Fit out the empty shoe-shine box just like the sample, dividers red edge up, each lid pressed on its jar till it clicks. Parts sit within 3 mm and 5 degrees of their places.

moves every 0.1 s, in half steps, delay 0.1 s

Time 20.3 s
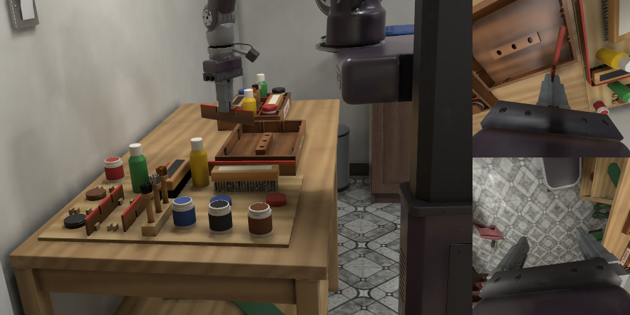C520 R644536565500600501400500510094e645435511 L488587586499600500437499423004e510469557

L566524589503464500500
L566524589503464500500
L565524590502464501500
L562526588503466503500
L558528579503470503500
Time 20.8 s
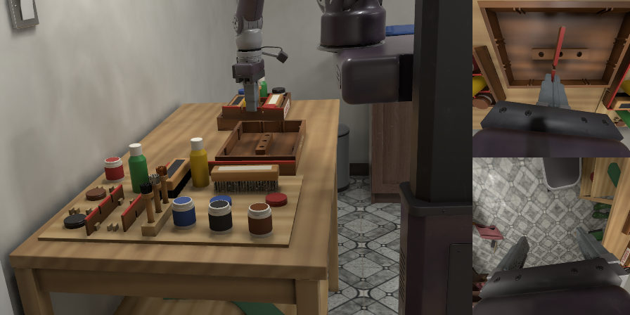C520 R644536566500600501400500510094e645435511 L506594610498600500465499406004e522478572

L546530560503476500500
L528530538503484500500
L514518517
hold
hold
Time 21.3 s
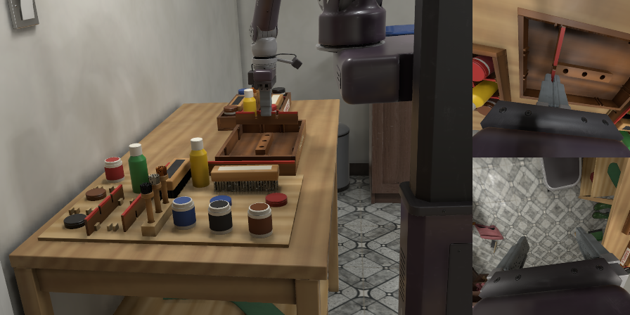C520 R644536566500600501400500510094e645435511 L514601621497600501480500402004e529488580

L501498498
hold
hold
hold
hold
hold
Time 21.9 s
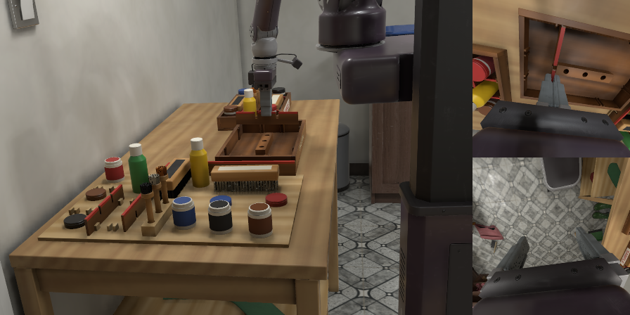C520 R644536566500600501400500510094e645435511 L514601622497600501480500402004e529488580

hold
L501496496
hold
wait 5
L504500501
L505502504502500501500
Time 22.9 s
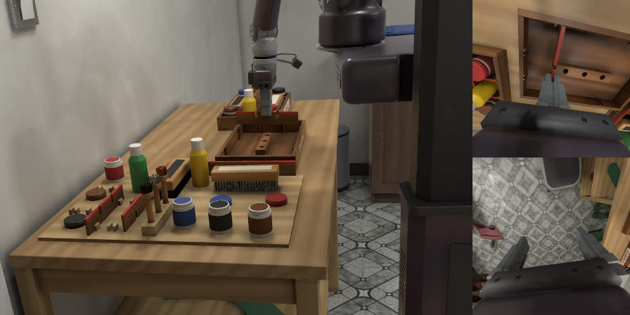C520 R644536565500600501400500510094e645435511 L514600621497600501480500402004e529488580

L505504504
L503506500
L504508498
L505508497
L505508497500500497500
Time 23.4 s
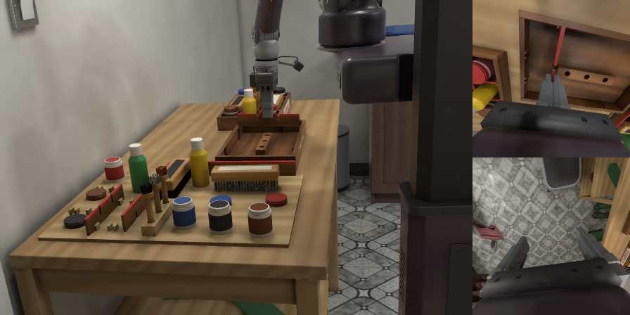C520 R644536565500600501400500510094e645435511 L515602622497600501480501402004e529490581

L501506498500500494500
L498502499
L498500499
hold
hold
hold
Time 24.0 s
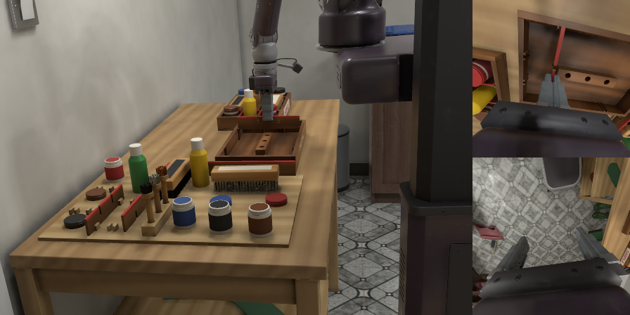C520 R644536565500600501400500510094e645435511 L515604622499600501480501402004e528491581

L501518498
L501538498
L501540498501500498500
L501526498
L501512498
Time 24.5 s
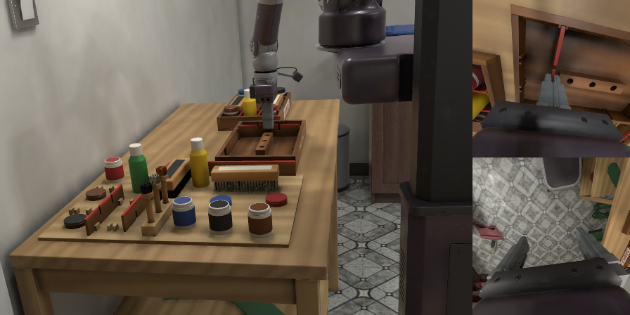C520 R644536566500600501400500510094e645435511 L515611622500600501480501402004e528497582

L501502498502500501510
hold
hold
hold
hold
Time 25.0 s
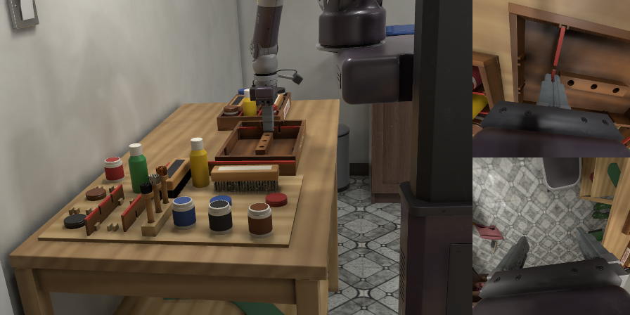C520 R644536565500600501400500510094e645435511 L515612622500600501480501402011e528498583

hold
hold
L500496497500500500500
hold
L501498498
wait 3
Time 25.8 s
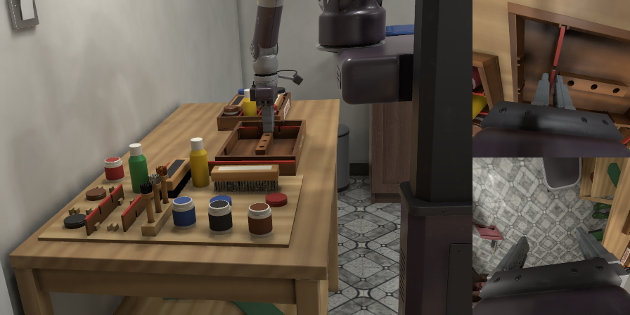C520 R644536565500600501400500510094e645435511 L515612622500600501480501402014e528498583

L495472490500498500514
L487446481500492500500
L470444461500484500500
Re499502502 L456458438500478500500e465446473
L442470421500472500500
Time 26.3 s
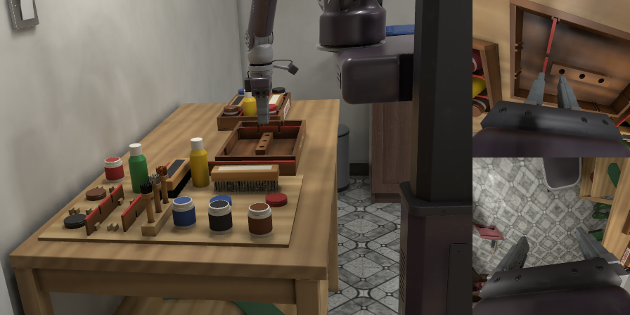C520 R644536565500600501400500510094e645435511 L510603616500600502488501401028e526490579

L433476413498466499500
L430478410497464500500
L429478407499464502500
L431478409499464502500
L432480407497464500500
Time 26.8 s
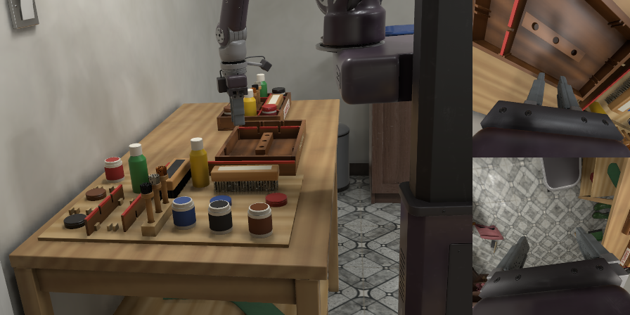C520 R644536565500600501400500510094e645435511 L494598597500600502515502401028e512479568

L431480406497464500500
L431478406499466502500
L429478407499466502500
L429480407499464502500
L429478407499464502500
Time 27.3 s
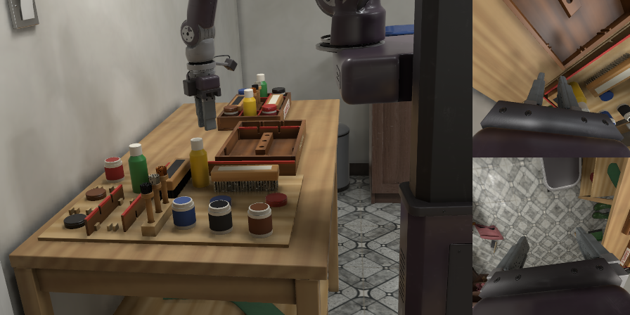C520 R644536565500600501400500510094e645435511 L473593571499600501549501413028e500474552

L429478407497464500500
L431478409497464500500
L431480409497464500500
L429482407499466502500
L429486407500466500500
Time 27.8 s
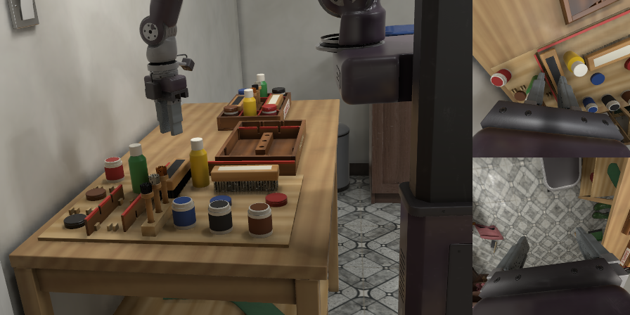C520 R644536565500600501400500510094e645435511 L453587547500600501574501433028e490472535

L429500407498464499500
L430516410497464500500
L433534413499466502500
L436546418499468502500
L439552421499470502500
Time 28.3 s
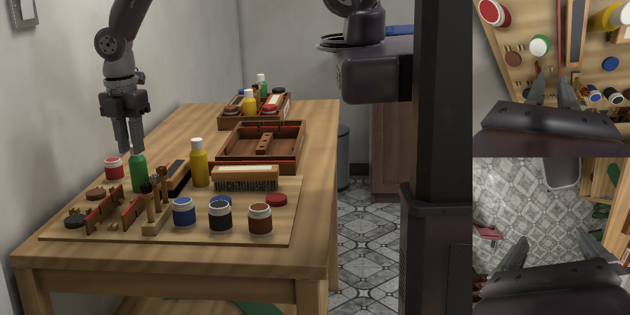C520 R644535565500600501400500510094e645435511 L434591524501600501591500459028e481480520

L443550425497472503500
L457542439497476503500
L470530458499484502500
L484514478499492502500
L495504493
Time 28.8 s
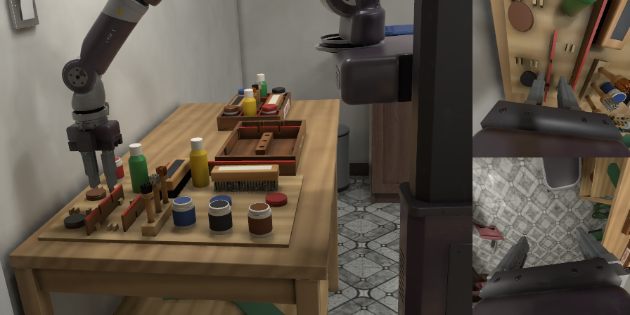C520 R644535565500600501400500510094e645435511 L422602509501600501598499479028e474498510

hold
hold
hold
hold
hold
L502498501
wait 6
L500524503500498503500
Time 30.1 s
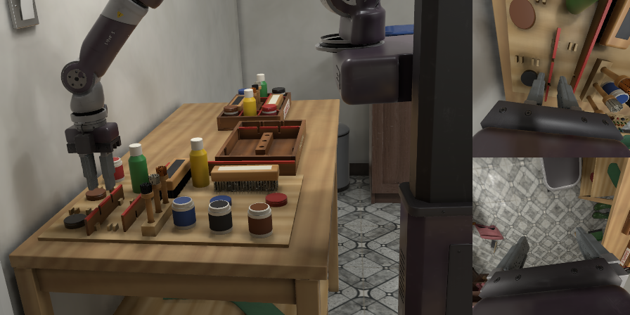C520 R644535565500600501400500510094e645435511 L422603509500600500598500479028e474499509

L499546504
L500548503
L502534501
L503518500
hold
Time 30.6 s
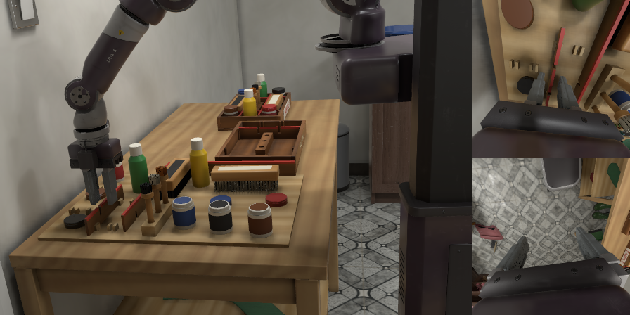C520 R644535565500600501400500510094e645435511 L421611510500600500598500480028e473507510

hold
hold
hold
L502498501502500501472
hold
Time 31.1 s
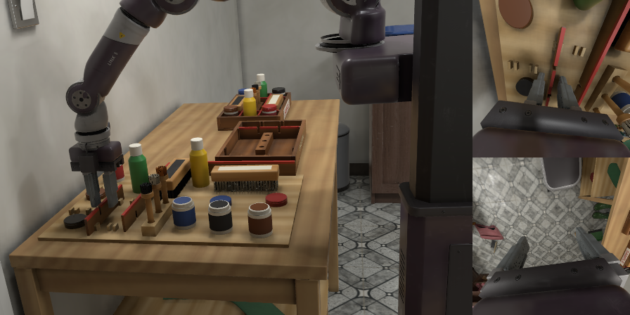C520 R644535565500600501400500510094e645435511 L421613510499600500598501480026e472508510

L503498500500500500500
hold
hold
hold
L503464500
L504428501500502500500
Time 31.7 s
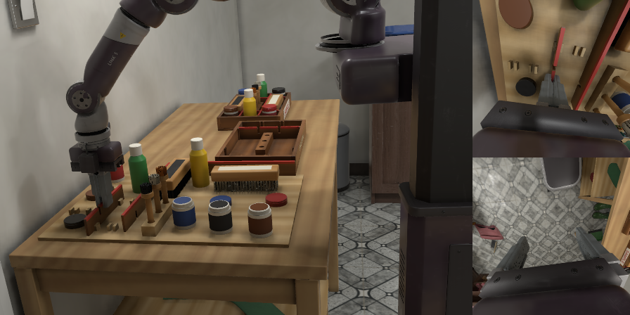C520 R644535565500600501400500510094e645435511 L421612510499600501598501480004e472508509

L512402508500506500500
L521394515500510500500
L529394525498514499500
L536404531500518497500
L548430539500526497500
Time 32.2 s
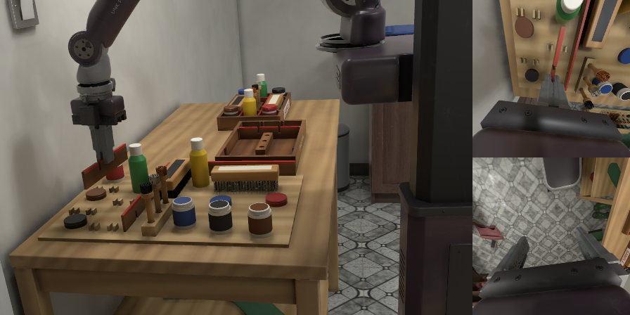C520 R644536565500600501400500510094e645435511 L426587513497600500596502472004e478485511

L560458549500532497500
L569480554500536497500
L573490560500538500500
L574496561500538500500
L575496560501538498500
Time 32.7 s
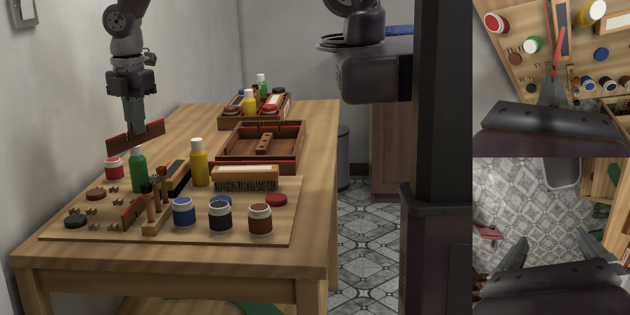C520 R644535565500600501400500510094e645435511 L442579527497600500583502444004e487470519

L575498560501540498500
L574498561501540498500
L574498561500540500500
L574498561500540500500
L574500561501540498500
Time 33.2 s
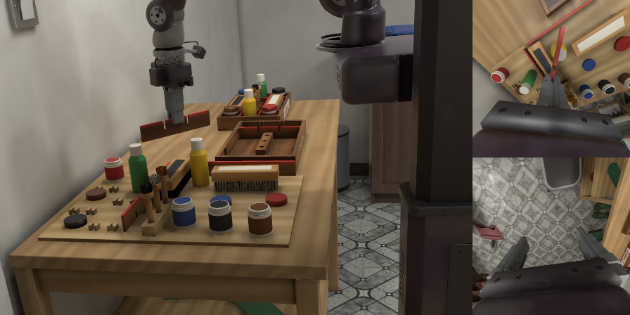C520 R644535565500600501400500510094e645435511 L460579541498600500561502421004e496463529

L575504560501538498500
L575512560501538498500
Re500502500 L575520560501540498500e521504552
L573530560501540498500
L573538560500538500500
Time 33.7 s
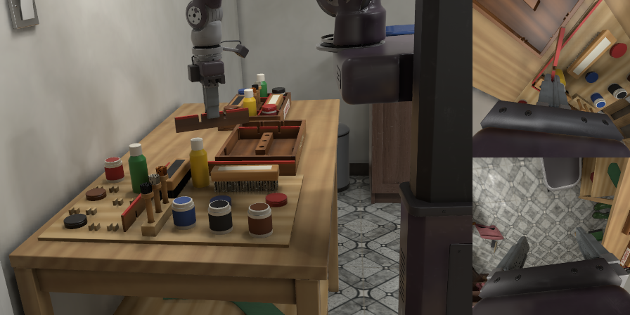C520 R644536565500600501400500510094e645435511 L479582557498600501529501404004e504461541

L574542561500538500500
L574542558500540500500
L572546557500540500500
L568548553502536501500
L551546539502526501500
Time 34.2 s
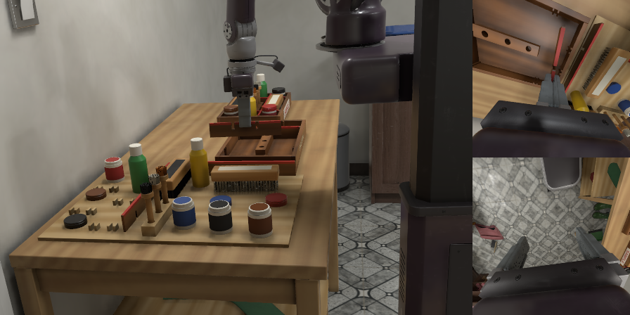C520 R644536565500600501400500510094e645435511 L500595574497600500491499400004e512469557

L534538524501516498500
L518522510501508498500
hold
L503500497
hold
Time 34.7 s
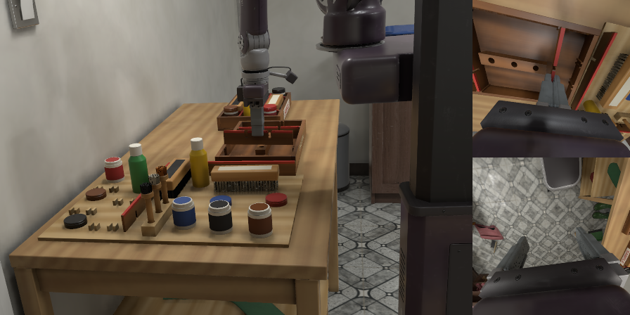C520 R644536565500600501400500510094e645435511 L506602578498600500480500402004e516476565

hold
hold
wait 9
L498500496502500501500
L500504494
L502506494502502501500
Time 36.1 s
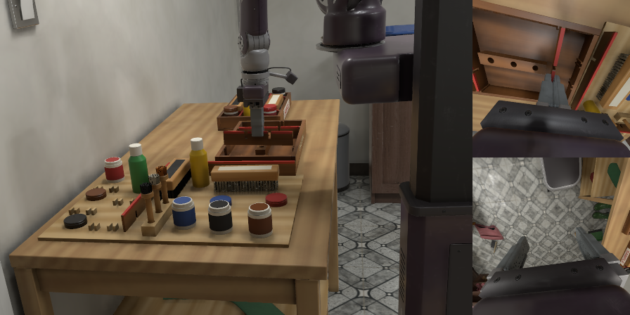C520 R644536565500600501400500510094e645435511 L506602578497600501480500402004e516477565

L504508498
L506506500501500496500
L501508498500500494500
hold
L498502499
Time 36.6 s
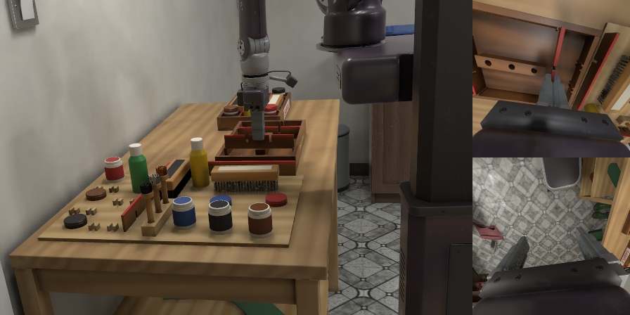C520 R644536565500600501400500510094e645435511 L506605578499600501480501402004e514478567

hold
hold
hold
hold
L501518498
L501538498
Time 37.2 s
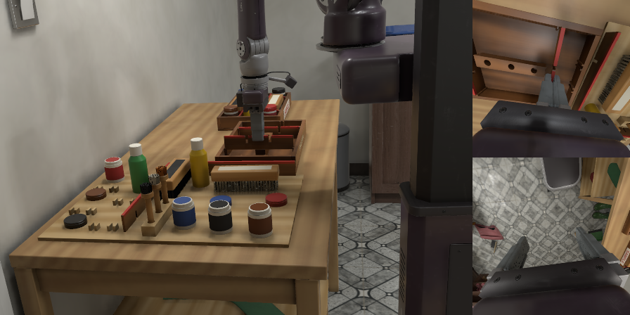C520 R644536565500600501400500510094e645435511 L506605578499600501480501402004e513479567

Re500498500 L501538498e495540503
Re499498502 L501526498e501528496
L503512497e501514496
L503502497501500498510e498504499
Le499502502
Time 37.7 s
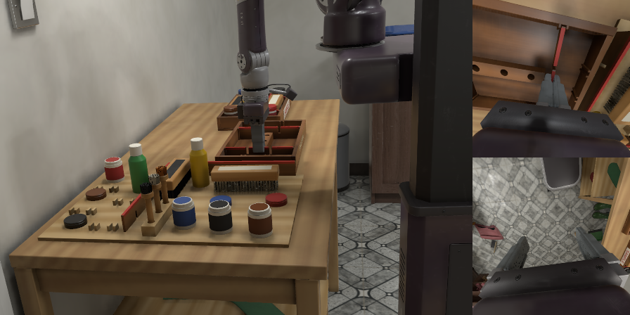C520 R644536565500600501400500510094e645435511 L506612578499600501480501402004e512486568

hold
hold
L501498498
hold
hold
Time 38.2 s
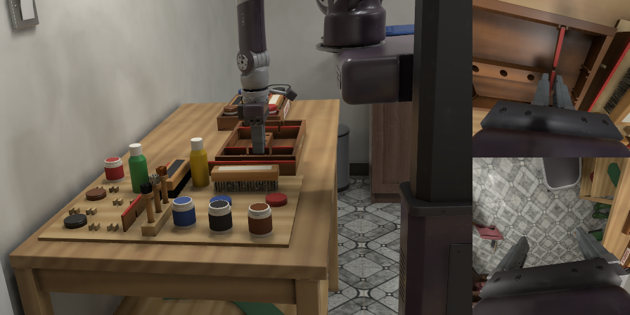C520 R644536565500600501400500510094e645435511 L506613578500600501480501402014e512487568

hold
Re500500500 L500474497e497476500
Re500502500 L497450492500500500504e497452495
L489448482e493454483
L482460469e487466473
